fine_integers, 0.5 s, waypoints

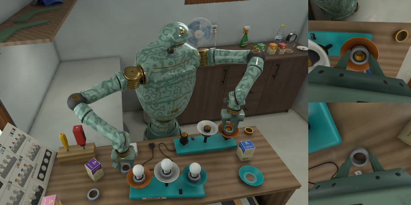R 365 -431 23, -1 0 -100, -50 -87 0, 53. L 472 151 114, -1 0 -100, 51 86 -1, 53. Base. Camera 1027 -581 949, -71 35 -61, 47 88 -3
36502,-43057,2331,-30337,8124,90,5301,47201,15054,11449,-8366,-30200,104,5274,0,0,0

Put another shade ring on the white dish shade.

36559,-43057,2312,-30338,8126,101,4812,47369,15030,11402,-2458,-31314,190,6773,8,-1,2
